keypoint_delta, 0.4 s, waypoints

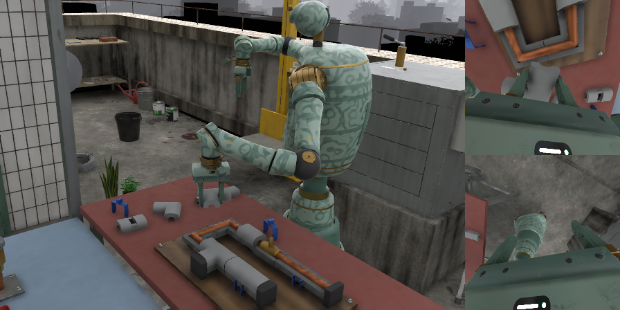R 56 463 2034, 0 100 0, 27 0 96, 110. L -48 636 1251, 1 100 0, -98 1 -18, 51. Base. Camera 768, 1 36 93, 100 -3 0

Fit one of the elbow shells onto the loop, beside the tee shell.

R500500500 L480520400516500471483501526 B500500500
